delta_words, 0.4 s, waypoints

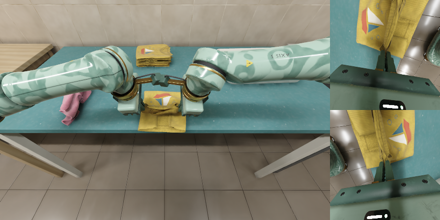R 59 336 305, -14 92 36, -1 -36 93, 4. L -83 334 309, 14 92 37, 1 37 -93, 4. Base. Head 0 49. Camera 417, 0 75 66, 100 0 0

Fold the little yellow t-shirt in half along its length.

R down 18 near 6 tipaway 2 close 4 L down 18 near 7 tipaway 2 open 1 B500500500 E500500
